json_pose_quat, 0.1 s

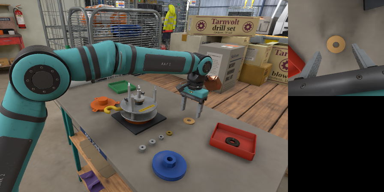R 874 -177 57, -1 0 -100, 2 100 0, 72. Base. Camera 260 -521 454, 61 66 -43, 74 -67 2
{"arm": {"position": [0.874, -0.177, 0.057], "rotation": [0.004, -0.008, -1.000, -0.001], "gripper": 0.072}, "base": [0.000, 0.000, 0.000]}

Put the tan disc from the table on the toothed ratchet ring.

{"arm": {"position": [0.875, -0.177, 0.044], "rotation": [0.002, -0.008, -1.000, 0.000]}}
